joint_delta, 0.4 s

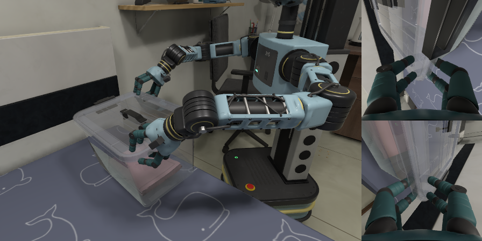R joints 80 16 -75 83 46 -62 45, 648 51 483, 69 33 -64, 58 27 77, 23, tips 18 -21 130, 19 19 130, -19 17 130, -19 -18 131. L joints 87 74 -83 70 120 -58 -46, 612 451 483, 60 -41 -68, -57 37 -73, 28, tips 18 22 130, 19 -21 131, -19 -18 129, -19 19 131. Torso joints 378. Camera 546 945 833, -6 -88 -47, -100 7 0

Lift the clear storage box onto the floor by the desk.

R497541504532503494499485t500523491i500469484m500472486r500535479 L503487498531474519537485t500477491i500538479m500526488r500466480
